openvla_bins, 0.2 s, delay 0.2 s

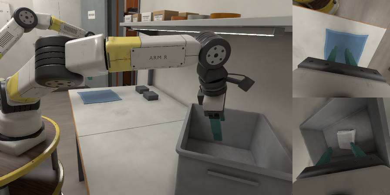R 226 90 591, 30 77 56, -36 63 -68, 70. L -383 -137 1298, -6 94 33, -39 -33 86, 30. Camera 473, 6 -94 -33

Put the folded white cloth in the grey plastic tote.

99 117 130 128 128 128 163 128 128 128 128 128 128 69
